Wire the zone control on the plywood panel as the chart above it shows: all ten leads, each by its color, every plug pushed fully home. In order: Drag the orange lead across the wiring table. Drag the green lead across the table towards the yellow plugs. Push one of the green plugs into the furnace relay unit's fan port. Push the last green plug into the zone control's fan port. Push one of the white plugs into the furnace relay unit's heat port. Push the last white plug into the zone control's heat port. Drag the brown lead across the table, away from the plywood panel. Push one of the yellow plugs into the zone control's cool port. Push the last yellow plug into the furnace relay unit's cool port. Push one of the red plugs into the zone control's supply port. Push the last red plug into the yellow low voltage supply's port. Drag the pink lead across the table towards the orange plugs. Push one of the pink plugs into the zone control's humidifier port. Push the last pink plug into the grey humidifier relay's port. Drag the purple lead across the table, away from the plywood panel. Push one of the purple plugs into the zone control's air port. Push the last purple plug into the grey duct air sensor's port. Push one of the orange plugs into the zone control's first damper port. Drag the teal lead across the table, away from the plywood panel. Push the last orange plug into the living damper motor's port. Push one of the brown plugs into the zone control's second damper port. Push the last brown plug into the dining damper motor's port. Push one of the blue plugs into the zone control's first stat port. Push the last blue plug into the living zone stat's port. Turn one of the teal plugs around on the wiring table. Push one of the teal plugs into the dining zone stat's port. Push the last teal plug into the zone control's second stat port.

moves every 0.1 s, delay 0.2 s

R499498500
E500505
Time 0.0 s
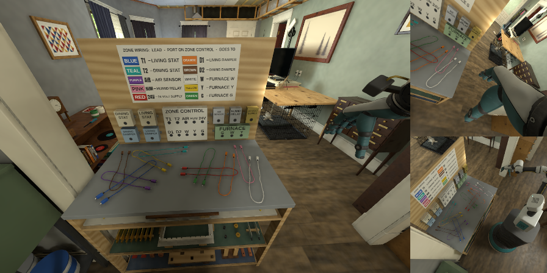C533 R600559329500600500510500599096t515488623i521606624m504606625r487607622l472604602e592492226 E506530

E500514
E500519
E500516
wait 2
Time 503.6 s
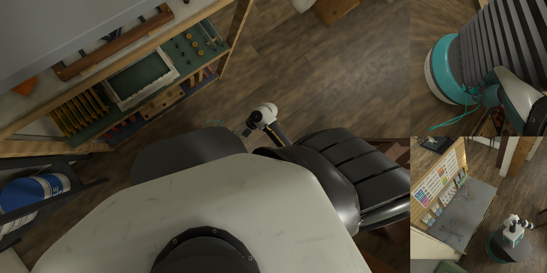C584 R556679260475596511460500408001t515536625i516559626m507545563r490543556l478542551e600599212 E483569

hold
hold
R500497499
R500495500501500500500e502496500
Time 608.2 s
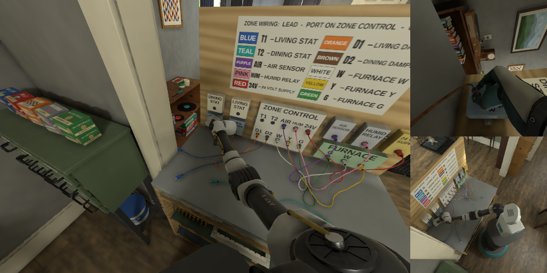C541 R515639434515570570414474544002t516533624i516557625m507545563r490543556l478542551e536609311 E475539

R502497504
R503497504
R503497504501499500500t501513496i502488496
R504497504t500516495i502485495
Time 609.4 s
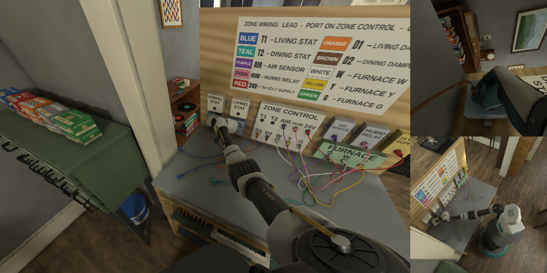C541 R517639438514570570414474543001t518535624i518556626m507545563r490543556l478542551e536604316 E475539

R503497500500498500500
R503497501500498500500
R503497502
R504497503
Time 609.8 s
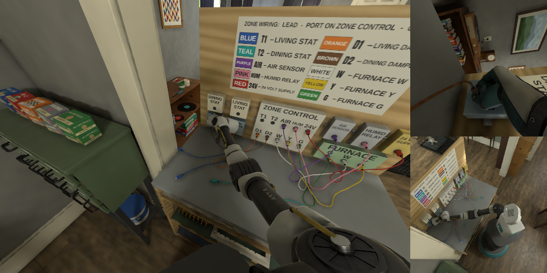C541 R517639437512570570413474541001t518535624i518557626m507545563r490543556l478542551e537603316 E475539

R504497504
R505497506
hold
hold
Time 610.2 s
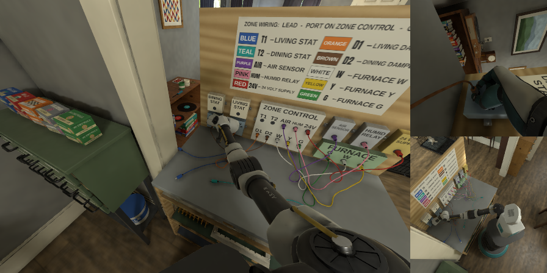C541 R517639438511571570412474540001t518535624i518557626m507545563r490543556l478542551e537602317 E475539

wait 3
R503498502t499511496i501488495
R501498500500500499500t499500500i500499500
R500498498t500498500i500502500
R499499497500500500500t499496500i499503500
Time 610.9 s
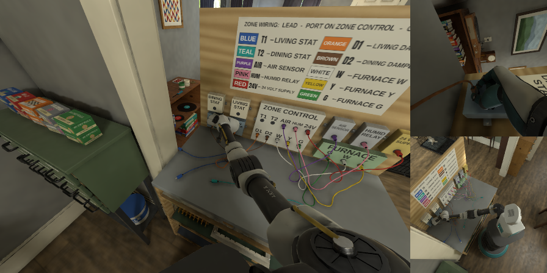C541 R518639439511571570412474540001t519535624i519557626m507545563r490543556l478542551e537601318 E475539

R499499497t499489500i499511499m500499503r500499502l500499502
Rt497488500i498512499m500499506r500497503l501497503
Ri498512499m500500506r500498506l500499504
Rt496494501i497504500m499500506r500499504l500499503
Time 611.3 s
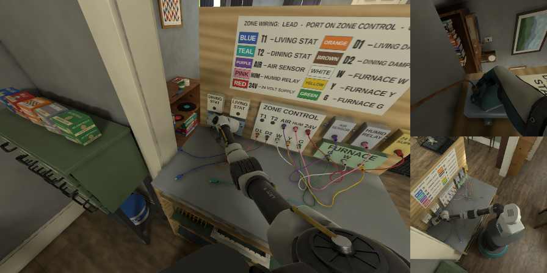C541 R517639437511571570412474540012t519527624i518565625m507544565r490542557l478541552e537602316 E475539

Rt496499501i498499501m499500506r500500507l500499506
Rt498509499i500494499m500500503r500500504l501499504
Rt500518496i502486497m500500498r500501500l501501500
Rt501524493i503480494r500500497l501501497
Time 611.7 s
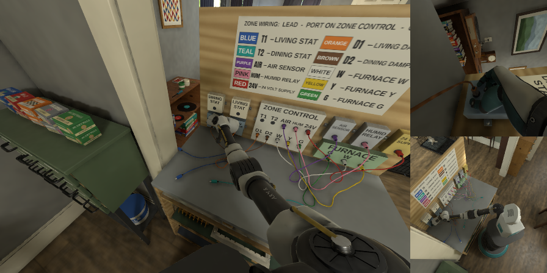C541 R517639437511571570412474540021t517522624i515571626m506543573r490540564l478539558e537603316 E475539

Rt500514496i501487496m500500497r500500497
Rt498487503i497511503m500500502r500500502l500500502
Rt498485503i497513503m500500502l500499503
Rt498484503i498513503m500500502l500499503
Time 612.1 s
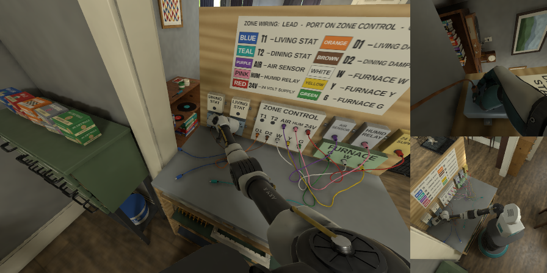C541 R517639437511571570412474540001t516535622i517559623m506544570r490540562l479540556e537603316 E475539

Rt498489502i499505501m500500502r500500502l500500502
R499498497t498493501m500500502
R498498495m500500502
R496498493500501501500t497498500i500499500
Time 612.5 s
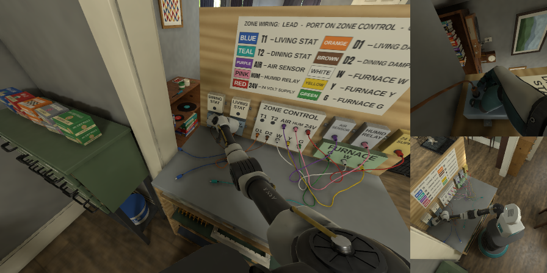C541 R517639437511571570412474540022t516520625i515572626m506543573r490540566l479539560e537603316 E475539

R495497492t499503499i500498499
R495497492t501506499i501497499
Rt501506499
Ri500499500
